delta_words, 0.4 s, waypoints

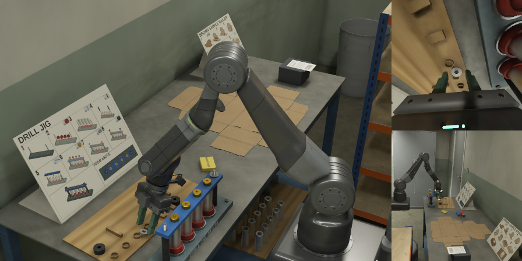R -151 1109 1254, -27 95 -18, 66 4 -75, 42. Base. Camera 1147, 0 53 85, 100 0 0

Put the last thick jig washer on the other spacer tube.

R left 4 down 13 near 2 tipaway 0 B500500500
